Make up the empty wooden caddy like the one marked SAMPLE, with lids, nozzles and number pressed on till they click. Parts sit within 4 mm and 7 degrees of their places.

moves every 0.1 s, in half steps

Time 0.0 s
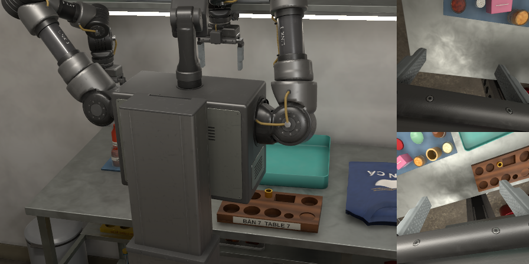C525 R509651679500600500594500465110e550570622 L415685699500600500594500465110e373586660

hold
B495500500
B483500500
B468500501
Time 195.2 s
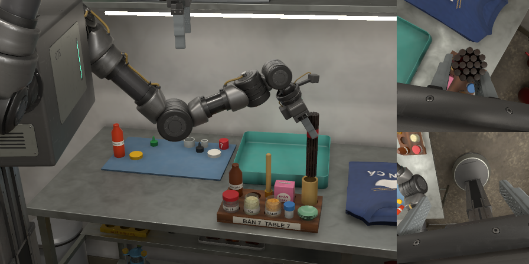C525 R487593560500600500493500400110e444513505 L573690637550587503506500400033e474670626

hold
hold
hold
L498510500
L498518498502500498500
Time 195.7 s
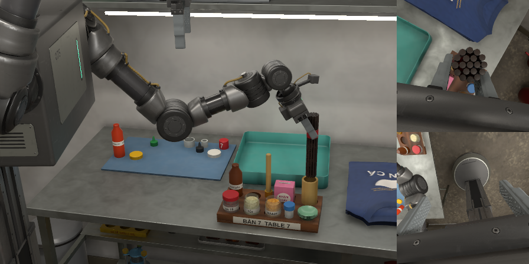C525 R487593560500600500493500400110e444513505 L573691637550587503506500400033e474670626

L498522498
L498518498
L500514500
L500508500
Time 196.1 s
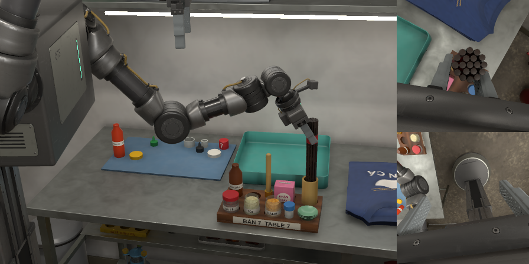C525 R487593560500600500493500400110e444513504 L573695637550586503506500400033e472671626

hold
hold
hold
L498508500
L498518500
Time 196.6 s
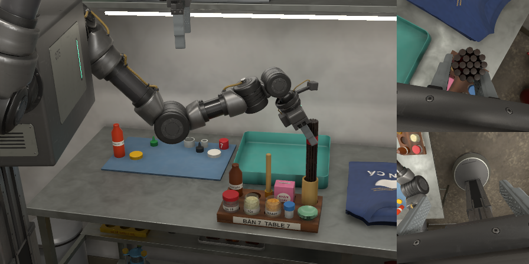C525 R487593560500600500493500400110e444513504 L573696637550586503506500400033e472671626

L500532500
L500540498
L500550498
L500554500
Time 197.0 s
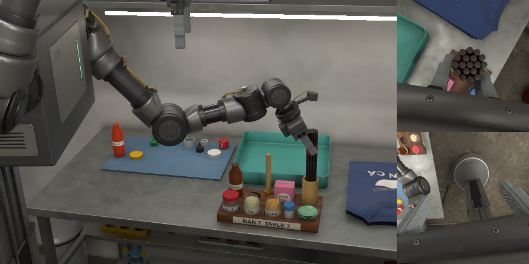C525 R487593560500600500493500400110e444513504 L573705637550586503506500400033e470673626

L500556500
L498554500
L498546500e497502490
L500534500e499500492
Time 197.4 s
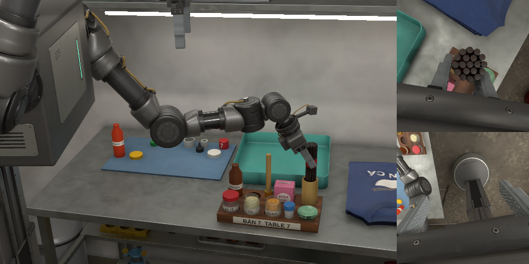C525 R487593560500600500493500400110e444512504 L573715637550586503506500400033e469674625

L500520498e501500496
L498512500
hold
hold
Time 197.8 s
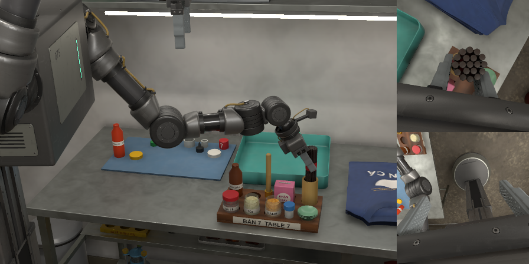C525 R487593560500600500493500400110e444512504 L573717637551586503506500400033e469674624

L500502500
hold
hold
L500502500500500502511
hold
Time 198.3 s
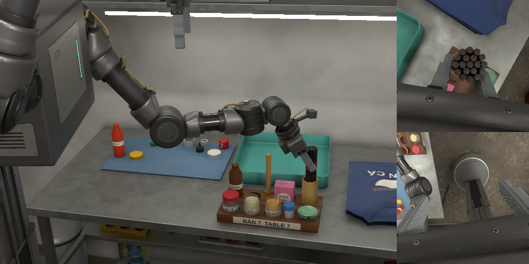C525 R487593560500600500493500400110e444512504 L573717637550586503506500400033e469674624

hold
L500502500500500500500
hold
hold
L498488500
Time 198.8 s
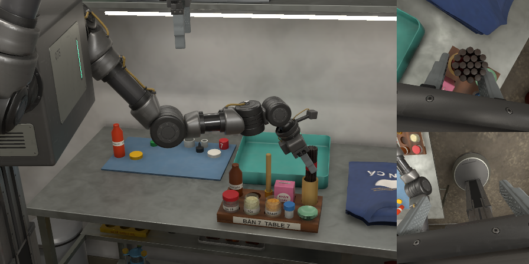C525 R487593560500600500493500400110e444512504 L573717637550586503506500400044e469673624

L500472500
L500450500
L500434500
L500424500
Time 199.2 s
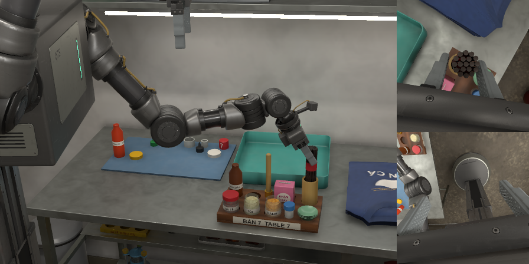C525 R487593560500600500493500400110e444512504 L573709637550586503506501400044e469673625

L500422500
L495434505500498500516
L486452514
L474474532500496500500
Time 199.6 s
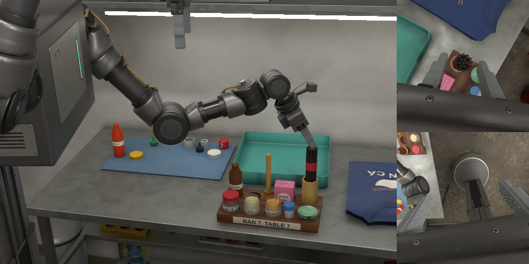C525 R487593560500600500493500400110e444512504 L572696638550586504507501400055e471672626

L460494550500494502500
L448514566498492502500
L438528577498490502500
L431538586499486504500
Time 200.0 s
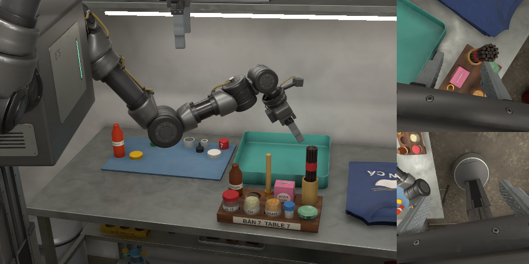C525 R487593560500600500493500400110e444512504 L563697650549587506512500401060e465676629

L429542588501482506500
L430542592499478508500
L430540592499474508500
L430536594497472508500
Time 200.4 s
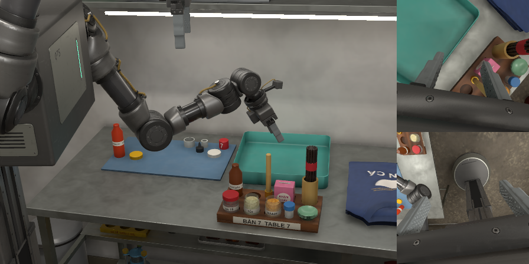C525 R487593560500600500493500400110e444512504 L549705668544589512526500403060e456680634

L428536597497468508500
L430534596497466508500
L430534596497464508500
L430536594495466509500
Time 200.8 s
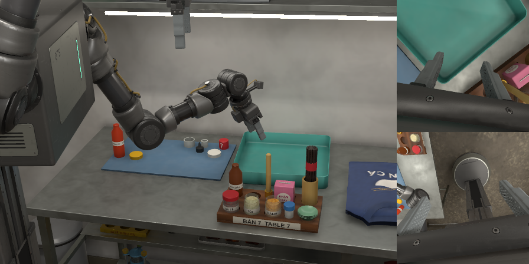C525 R487593560500600500493500400110e444512504 L535712687535592519547500412060e450682641

L430540594495466509500
L430544592495466509500
L433548588495468509500
L433552586495472507500
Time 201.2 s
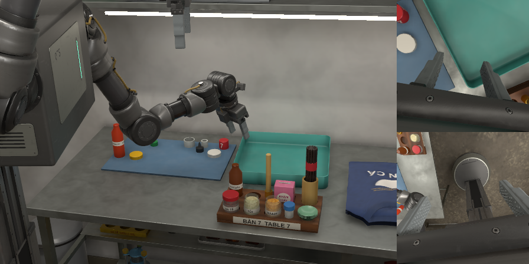C525 R487593560500600500493500400110e444512504 L522721706525594522566500425060e446682648

L433556582495476505500
L434558580495480505500
L438560575497482505500
L444556566497484505500
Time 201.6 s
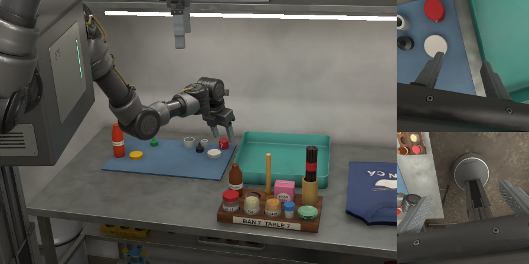C525 R487593560500600500493500400110e444512504 L509733722519596521576499435060e446681653

L453550555498488502500
L464542543498492502500
L477538525
L489526512500498502500
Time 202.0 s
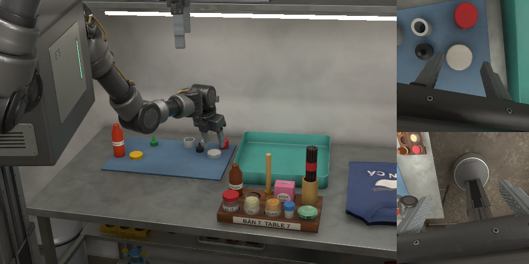C525 R487593560500600500493500400110e444512504 L501742731516596521580500440060e446679658

L496512503500498500500
hold
hold
L500500498
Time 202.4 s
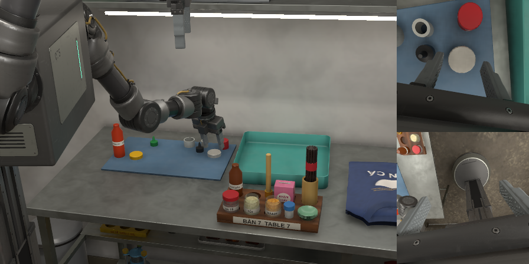C525 R487593560500600500493500400110e444512504 L501744731516596521580500441060e446678658

L500502498
L500510498500500502500
L500518498
L500528498
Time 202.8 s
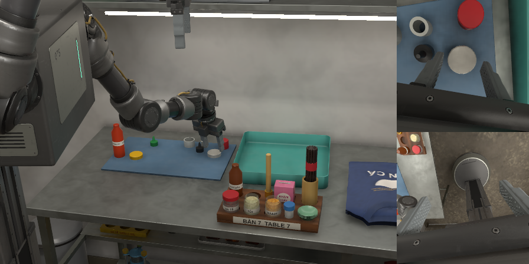C525 R487593560500600500493500400110e444512504 L501746731515597521581500441060e446678659

L500534500
L500528500
L500516500
L500506500
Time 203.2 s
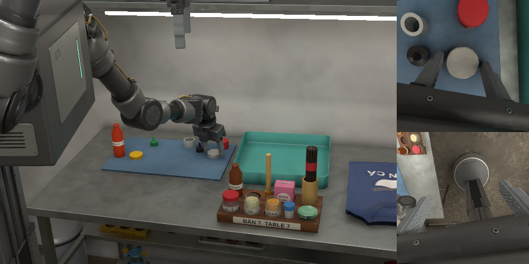C525 R487593560500600500493500400110e444512504 L501751731515597521580500441060e447677660

hold
hold
L500500500500500500482
hold
hold
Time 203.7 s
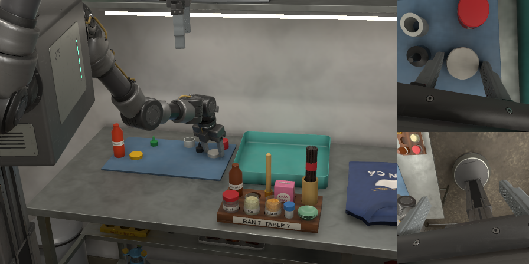C525 R487593560500600500493500400110e444512504 L501751731515597521581500441053e447677660

hold
hold
hold
L500500498500500500493
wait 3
L499486496500502500490
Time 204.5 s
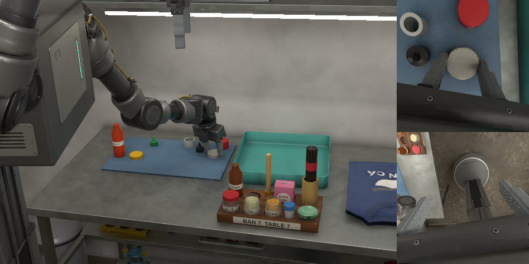C525 R487593560500600500493500400110e444512504 L501751731515597521580500441048e447677660

L500470488500504500500
L502458471500506500500
L504454453500508500500
L509450432500512500500
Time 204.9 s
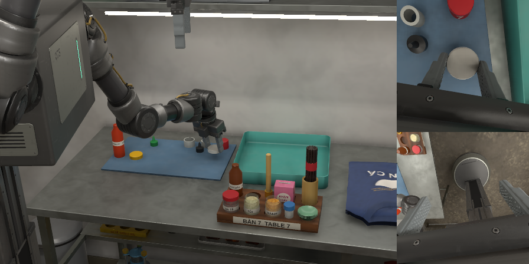C525 R487593560500600500493500400110e444512505 L501743724516596521578500437048e444681655

L513446419500516500500
L519444406500520500500
L523444402500522500500
L529444399500524498500
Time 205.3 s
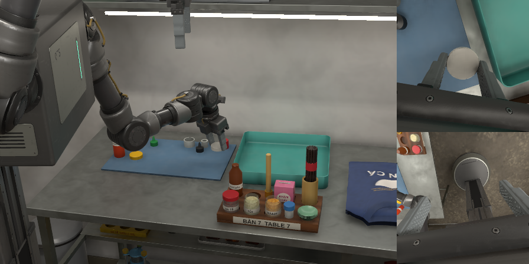C525 R487593560500600500493500400110e444512505 L505732706519596519568501427048e438686645

L535444400500526498500
L541446402502526498500
L547448403501528496500
L553452402501528496500
